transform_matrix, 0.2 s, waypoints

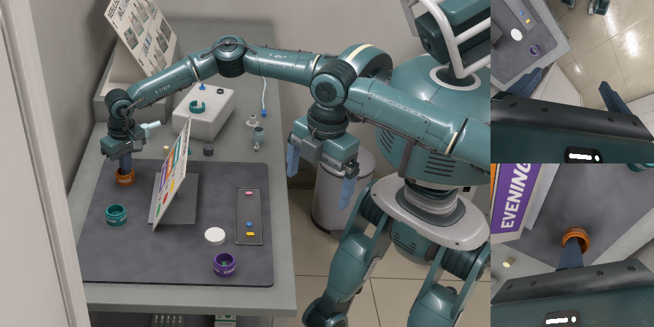R 438 -625 917, 0 0 -100, 100 6 0, 0. L 415 -30 1227, 0 0 -100, 0 100 0, 110. Base. Camera 1088 428 1880, -58 -55 -61, -71 70 4
right matrix: -0.061 0.998 -0.003 0.438 0.998 0.061 0.004 -0.625 0.005 -0.003 -1.000 0.917; gripper: 0.000
left matrix: -1.000 0.000 0.000 0.415 0.000 1.000 -0.001 -0.030 0.000 -0.001 -1.000 1.227; gripper: 0.110
base: 0.000 0.000 0.000

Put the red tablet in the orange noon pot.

right matrix: -0.063 0.998 -0.004 0.441 0.998 0.063 0.004 -0.626 0.004 -0.004 -1.000 0.915
left matrix: -1.000 0.000 0.000 0.415 0.000 1.000 0.000 -0.031 0.000 0.000 -1.000 1.227
